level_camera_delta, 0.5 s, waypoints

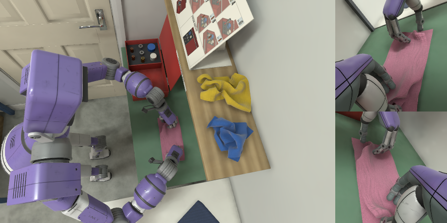R 135 1089 169, -1 100 0, 53 1 85, 32, tips 15 23 124, 21 70 125, 4 70 125, -12 71 121. L 107 1088 343, 0 100 0, -78 0 62, 32, tips 15 -23 124, 21 -70 125, 4 -70 125, -13 -70 122. Base. Camera 1113, 10 93 36, 99 -11 0

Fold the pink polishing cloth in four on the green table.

R499497498500500500498t500501500i500500500m500500500r500500500 L499496501500500500499t500500500i500500500m500500500r500500500 B500500500
